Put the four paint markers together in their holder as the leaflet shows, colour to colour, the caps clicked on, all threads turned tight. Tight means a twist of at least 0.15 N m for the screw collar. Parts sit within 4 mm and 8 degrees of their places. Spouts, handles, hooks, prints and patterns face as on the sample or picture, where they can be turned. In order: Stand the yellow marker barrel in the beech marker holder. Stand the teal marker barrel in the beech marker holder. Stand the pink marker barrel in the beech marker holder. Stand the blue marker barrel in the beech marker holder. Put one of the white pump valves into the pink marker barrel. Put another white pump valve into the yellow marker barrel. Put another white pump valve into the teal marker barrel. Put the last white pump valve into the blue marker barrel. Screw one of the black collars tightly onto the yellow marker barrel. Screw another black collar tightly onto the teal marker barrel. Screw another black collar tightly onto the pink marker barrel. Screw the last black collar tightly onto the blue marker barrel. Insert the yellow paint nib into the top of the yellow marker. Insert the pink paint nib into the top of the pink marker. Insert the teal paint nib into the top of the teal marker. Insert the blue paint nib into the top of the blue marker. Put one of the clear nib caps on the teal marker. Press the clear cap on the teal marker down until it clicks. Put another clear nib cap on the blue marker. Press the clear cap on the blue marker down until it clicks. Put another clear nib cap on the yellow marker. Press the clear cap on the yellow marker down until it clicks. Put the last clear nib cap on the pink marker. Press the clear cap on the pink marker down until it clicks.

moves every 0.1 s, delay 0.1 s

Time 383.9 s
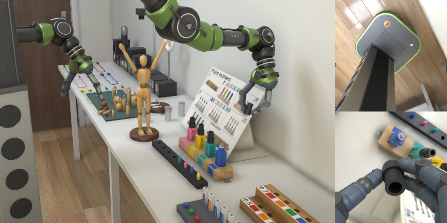C520 R570615572461591486419473552015t500484645i512517647m488516646e506541543 L423615606500600500596500471126t500575645i512426647m488426647e337548560

R491503498503493497500
R484508495506486494500
R477511493509479492500
R469516490512472490500
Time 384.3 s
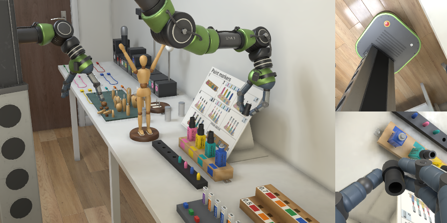C520 R568616572464592486415474546015t500484645i512517647m488516646e502545541 L423615607500600500596500471126t500575645i512426647m488426647e337548560

R462519488513466488500
R459524487514463488500
R459528487514462488500
R466532490513465490500i500488495m500489496
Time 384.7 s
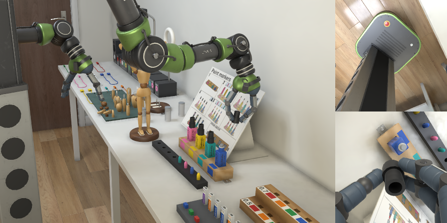C520 R556624569482598490402482505015t500484645i512517647m488516646e475563524 L423615606500600500596500471126t500575645i512426647m488426647e337548560

R475534492510471492500
R486531495507482495500
R493525497504491497500
R497516499t500514495
